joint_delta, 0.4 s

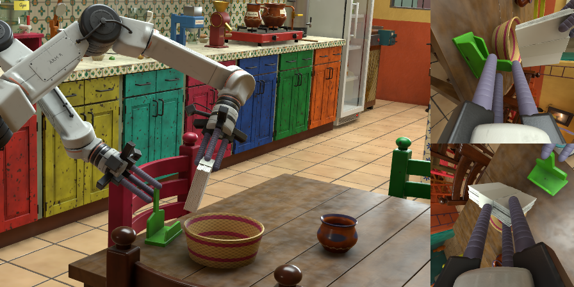R joints 127 5 -40 70 36 -116 2, 496 -566 991, -68 -13 -72, -5 99 -12, 38. L joints 116 -20 59 92 -2 21 30, 438 -444 897, 21 -86 -46, 11 -45 89, 33. Torso joints 642. Camera -951 -1524 1448, 82 53 -23, 55 -83 5

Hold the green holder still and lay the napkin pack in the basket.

R461575533409473429389498 L502497497499504497501498
